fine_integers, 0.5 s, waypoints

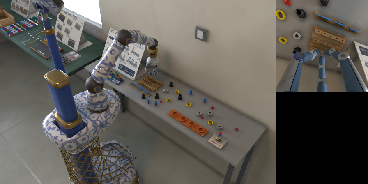R 551 -40 905, -1 0 -100, 19 98 0, 13, tips 0 -15 146, 12 7 147, -12 7 147. Base. Camera -623 -1099 2099, 52 55 -66, 70 -72 -4
55073,-3986,90460,-2924,-31201,59,1274,0,-1463,14623,1244,715,14656,-1238,681,14651,0,0,0

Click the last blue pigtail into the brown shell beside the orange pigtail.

55292,-4390,89166,-2919,-31256,111,1294,0,-1419,14622,1229,721,14669,-1242,693,14648,1,1,0
